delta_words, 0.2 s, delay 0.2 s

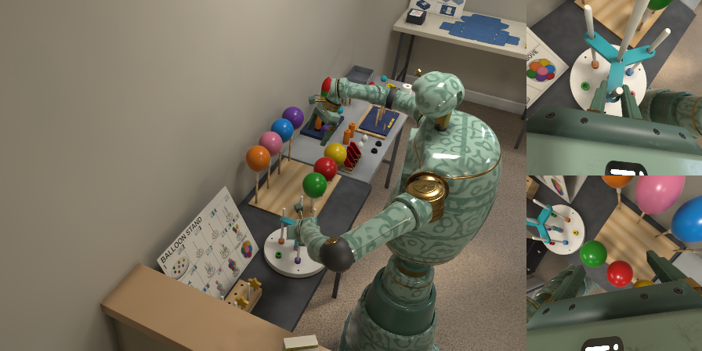R 254 1152 1714, -34 93 -14, -39 0 92, 109. L 183 1332 1333, 1 76 65, 100 -1 0, 24. Base. Camera 1497, 2 62 78, 100 -4 0

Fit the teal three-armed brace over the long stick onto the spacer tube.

R right 0 L down 59 near 1 tipaway 0 close 24 B500500500
